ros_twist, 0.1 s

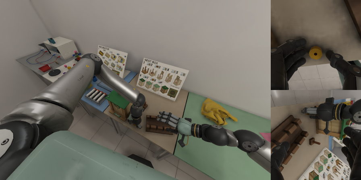R 386 -65 192, 18 80 -57, 11 56 82, 109, tips 0 -64 145, 23 63 147, 0 63 147, -23 63 147. L 390 124 20, 3 6 -100, -45 -89 -7, 40, tips 0 29 145, 23 -27 146, 0 -28 147, -23 -28 147. Base. Head 20 48. Camera 128 25 730, 63 22 -75, 34 -94 0

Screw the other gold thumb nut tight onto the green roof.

right_twist: {linear: {x: 0.000, y: 0.000, z: 0.000}, angular: {x: 0.00, y: 0.00, z: 0.00}}
right_gripper: {position: 0.110}
right_thumb: {thumb_x: 0.000, thumb_y: 0.000, thumb_z: 0.000}
right_index: {index_x: 0.000, index_y: 0.000, index_z: 0.000}
right_middle: {middle_x: 0.000, middle_y: 0.000, middle_z: 0.000}
right_ring: {ring_x: 0.000, ring_y: 0.000, ring_z: 0.000}
left_twist: {linear: {x: 0.000, y: 0.000, z: 0.000}, angular: {x: 0.00, y: 0.00, z: 0.00}}
left_gripper: {position: 0.024}
left_thumb: {thumb_x: 0.000, thumb_y: -0.036, thumb_z: 0.000}
left_index: {index_x: 0.000, index_y: 0.037, index_z: 0.000}
left_middle: {middle_x: 0.000, middle_y: 0.033, middle_z: 0.000}
left_ring: {ring_x: 0.000, ring_y: 0.033, ring_z: 0.000}
cmd_vel: {linear: {x: 0.000, y: 0.000}, angular: {z: 0.00}}
head: {pan: 0.00, tilt: 0.00}
